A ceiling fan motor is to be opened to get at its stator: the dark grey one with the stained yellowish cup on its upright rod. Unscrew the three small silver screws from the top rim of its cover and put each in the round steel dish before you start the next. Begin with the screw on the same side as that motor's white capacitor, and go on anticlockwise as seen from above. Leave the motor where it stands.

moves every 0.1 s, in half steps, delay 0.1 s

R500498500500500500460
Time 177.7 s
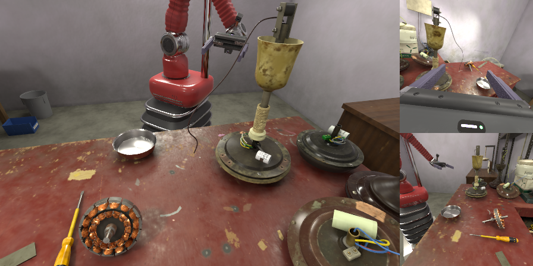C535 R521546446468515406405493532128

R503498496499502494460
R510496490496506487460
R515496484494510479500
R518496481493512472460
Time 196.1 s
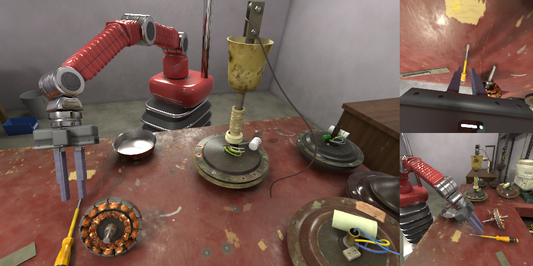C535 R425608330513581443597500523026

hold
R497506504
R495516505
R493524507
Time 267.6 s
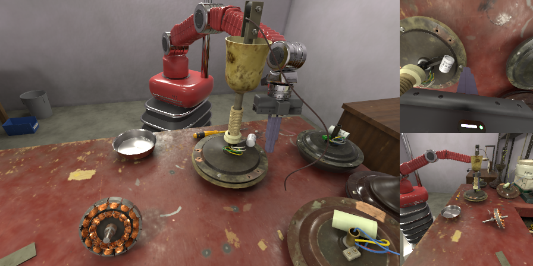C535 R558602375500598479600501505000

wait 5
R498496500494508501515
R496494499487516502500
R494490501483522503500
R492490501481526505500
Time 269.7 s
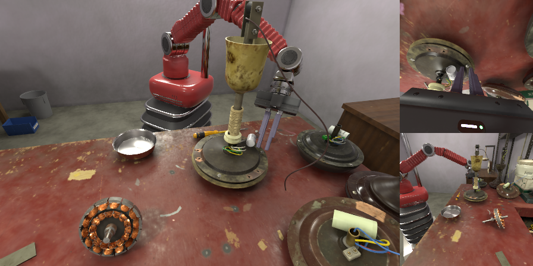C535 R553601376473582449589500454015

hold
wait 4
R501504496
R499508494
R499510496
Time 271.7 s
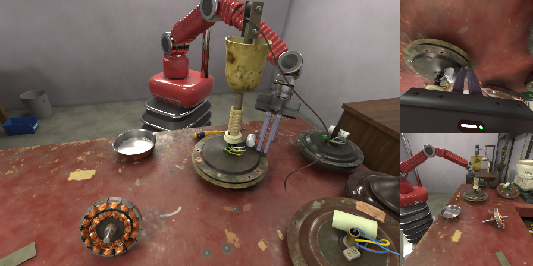C535 R553603375473582449589500454011

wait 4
R498496500
R498494500
R498488500
R498480500
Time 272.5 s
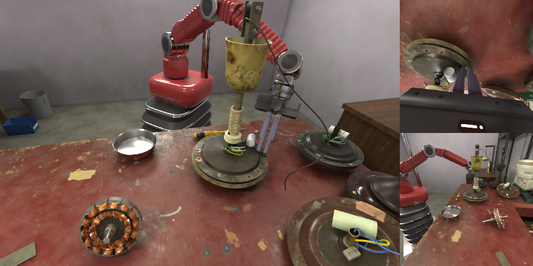C535 R553603375473582449589500454010

R500474500
R500470502
R500480502
R500490500
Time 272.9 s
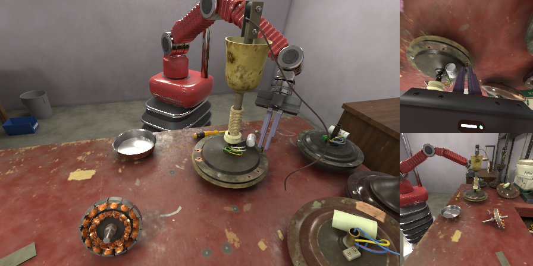C535 R553599375473582449589500454010

hold
hold
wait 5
R513484520502500500500
R523470541
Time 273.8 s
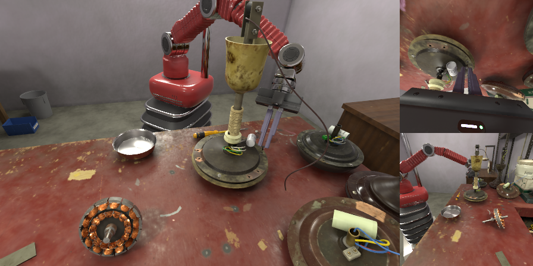C535 R553598375473582449589501454010

R518448558503502505500
R501436567505502507500
R485424575507504509500
R474422579508504510500
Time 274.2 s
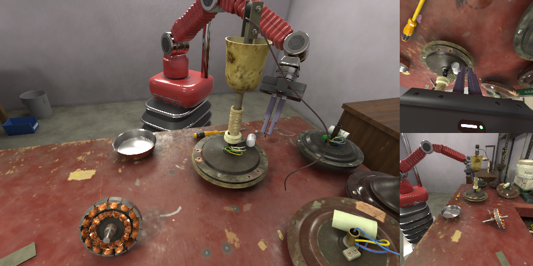C535 R555587387470582451588504453010

R464426581508506510500
R452432581507506509500
R438444579505508509500
R423456572503508507500
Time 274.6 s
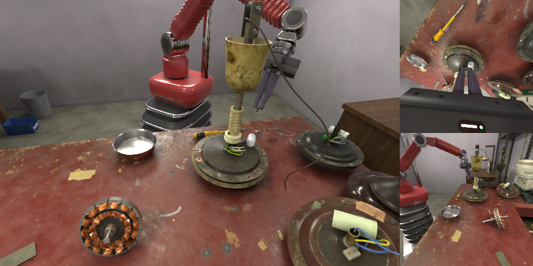C535 R547573403463582455586512451010

R408480553500510502500
R397502535496512499500
R394524514494512497500
R397536498495512493500
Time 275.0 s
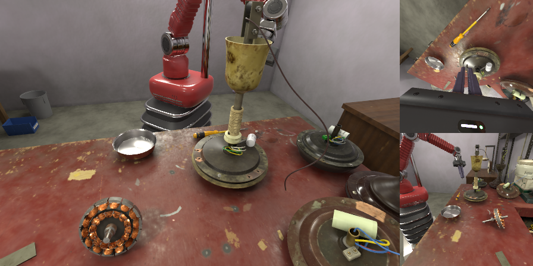C535 R528571413460581457582511444010

R401546485495510491500
R402548479495508491500
R405548474495506493500
R406544470497506493500
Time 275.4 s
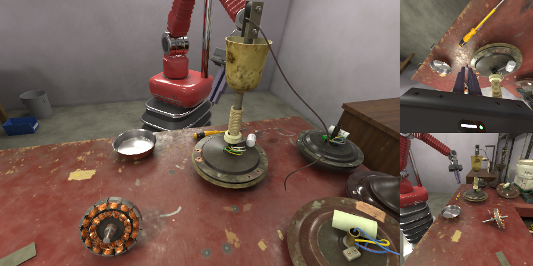C535 R508580410462582456579505439010

R405540465497504493500
R403536463497504493500
R401530461
R402526459498502498500
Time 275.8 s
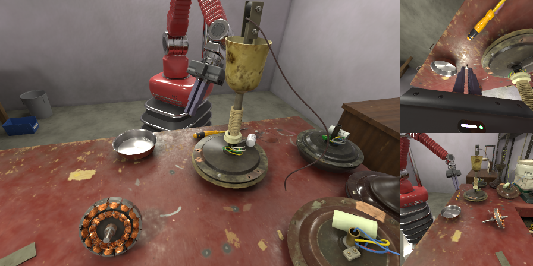C535 R488589402465583456578500437010

R400520458
R400516458
R397512462500502502500
R397512464
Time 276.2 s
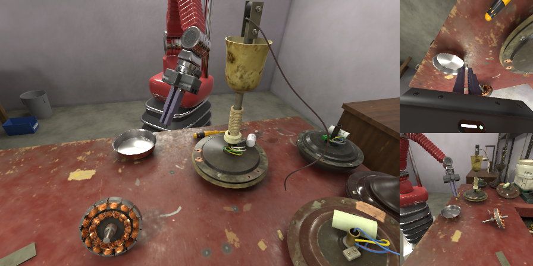C535 R468594394465583456577499436010

R398514466497500504500
R405526472499500504500
R436546481499500504500
R469564491
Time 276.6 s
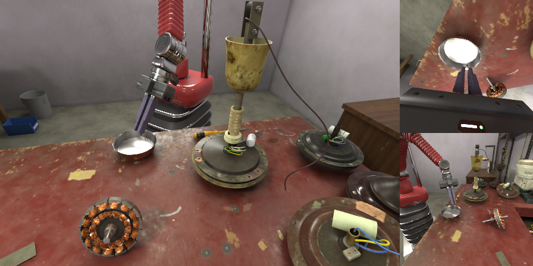C535 R447598387463582457577500436010

R492564499
R498550500
R500528500
hold
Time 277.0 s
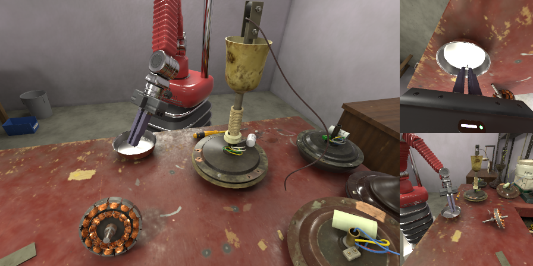C535 R445611387463582456577501436010

hold
hold
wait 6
R500500502
R500504502
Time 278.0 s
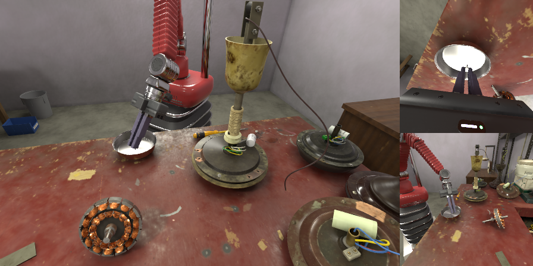C535 R445611387463582456577501436010

hold
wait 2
R500498500500500500510
hold
hold
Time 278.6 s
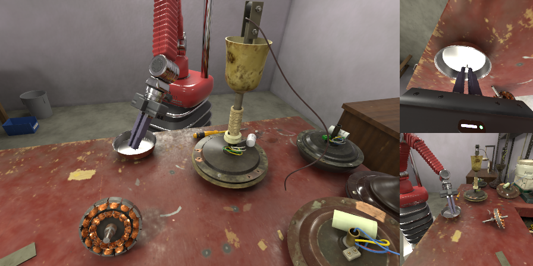C535 R445612387463582456577501436010

hold
hold
hold
hold
